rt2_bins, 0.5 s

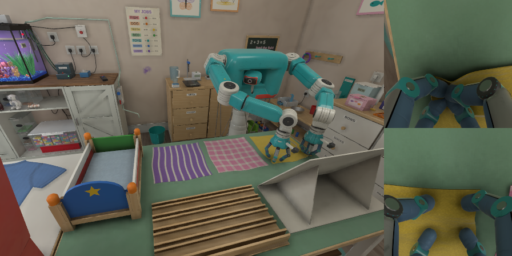R 555 -115 7, 0 0 -100, -71 -71 0, 39, tips 0 -27 123, 26 0 123, 0 26 123, -27 0 123. L 561 74 4, 1 0 -100, 70 -71 0, 0, tips 0 4 117, 8 0 118, 0 -9 119, -5 0 117. Base. Camera 1099 -691 546, -84 23 -50, 25 97 3

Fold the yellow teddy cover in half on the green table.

0 128 129 129 128 128 128 172 128 129 129 128 128 128 128 129 128 128 128 128 128 128 127 128 128 128 255 128 128 128 128 128 128 128 128 128 128 128 128 128 128 128
